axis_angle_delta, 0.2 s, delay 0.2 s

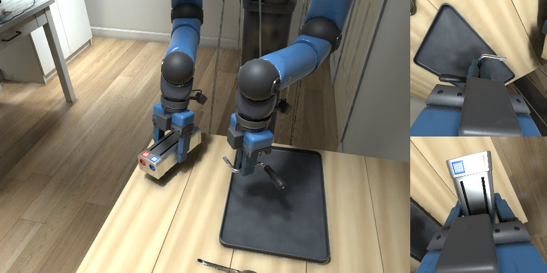R 451 -141 55, 21 -8 -97, -32 -95 1, 69. L 510 69 109, 0 -4 -100, -76 -65 3, 8. Camera 1066 157 648, -74 -24 -63, -30 95 -1

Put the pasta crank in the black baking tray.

right position: -0.2 1.8 -0.5; rotation: 0.02 0.01 -1.00 14.8; gripper: 5.9
left position: -2.2 3.1 -0.6; rotation: -0.05 -0.11 0.99 6.7; gripper: 0.0
